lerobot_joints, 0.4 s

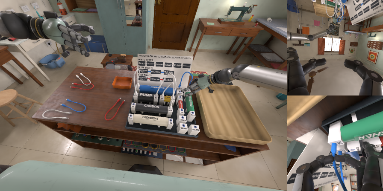R joints 96 49 -122 76 -24 27 -23, 697 -263 930, 35 56 -75, -89 45 -8, 0, tips 0 -12 128, 23 77 145, 0 5 129, -23 78 145. L joints 91 81 -73 105 -27 53 -4, 533 238 1314, 23 -96 -17, 97 23 -1, 42, tips 0 31 129, 23 -100 132, 0 -29 131, -23 -100 131. Torso joints 754. Base. Head 6 50. Camera 129 9 1476, 63 6 -77, 10 -100 0
{"right_j1.pos": 96.1, "right_j2.pos": 49.2, "right_j3.pos": -122.1, "right_j4.pos": 75.9, "right_j5.pos": -24.1, "right_j6.pos": 27.5, "right_j7.pos": -23.3, "right_grip.pos": 0, "right_thumb_x.pos": 0.0, "right_thumb_y.pos": -11.6, "right_thumb_z.pos": 128.1, "right_index_x.pos": 23.0, "right_index_y.pos": 77.3, "right_index_z.pos": 145.2, "right_middle_x.pos": 0.0, "right_middle_y.pos": 5.4, "right_middle_z.pos": 128.8, "right_ring_x.pos": -23.0, "right_ring_y.pos": 77.7, "right_ring_z.pos": 145.1, "left_j1.pos": 91.4, "left_j2.pos": 81.2, "left_j3.pos": -73.2, "left_j4.pos": 105.4, "left_j5.pos": -27.1, "left_j6.pos": 53.3, "left_j7.pos": -4.2, "left_grip.pos": 33, "left_thumb_x.pos": 0.0, "left_thumb_y.pos": 30.8, "left_thumb_z.pos": 129.1, "left_index_x.pos": 23.0, "left_index_y.pos": -100.0, "left_index_z.pos": 131.5, "left_middle_x.pos": 0.0, "left_middle_y.pos": -28.9, "left_middle_z.pos": 130.8, "left_ring_x.pos": -23.0, "left_ring_y.pos": -100.3, "left_ring_z.pos": 131.3, "t1.pos": 754.1, "forward.pos": 0.0, "left.pos": 0.0, "turn_left.pos": 0.0, "pan.pos": 5.6, "tilt.pos": 50.5}

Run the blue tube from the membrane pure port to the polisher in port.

{"right_j1.pos": 98.7, "right_j2.pos": 49.4, "right_j3.pos": -124.4, "right_j4.pos": 77.3, "right_j5.pos": -23.8, "right_j6.pos": 27.9, "right_j7.pos": -21.7, "right_grip.pos": 0, "right_thumb_x.pos": 0.0, "right_thumb_y.pos": -1.5, "right_thumb_z.pos": 123.4, "right_index_x.pos": 23.0, "right_index_y.pos": 78.0, "right_index_z.pos": 145.4, "right_middle_x.pos": 0.0, "right_middle_y.pos": -9.5, "right_middle_z.pos": 120.6, "right_ring_x.pos": -23.0, "right_ring_y.pos": 78.3, "right_ring_z.pos": 145.2, "left_j1.pos": 91.6, "left_j2.pos": 81.3, "left_j3.pos": -73.1, "left_j4.pos": 105.6, "left_j5.pos": -27.2, "left_j6.pos": 53.3, "left_j7.pos": -4.0, "left_grip.pos": 33, "left_thumb_x.pos": 0.0, "left_thumb_y.pos": 31.4, "left_thumb_z.pos": 129.3, "left_index_x.pos": 23.0, "left_index_y.pos": -103.2, "left_index_z.pos": 128.4, "left_middle_x.pos": 0.0, "left_middle_y.pos": -28.8, "left_middle_z.pos": 130.9, "left_ring_x.pos": -23.0, "left_ring_y.pos": -102.8, "left_ring_z.pos": 128.7, "t1.pos": 752.9, "forward.pos": 0.0, "left.pos": -0.1, "turn_left.pos": 0.0, "pan.pos": 5.6, "tilt.pos": 50.5}
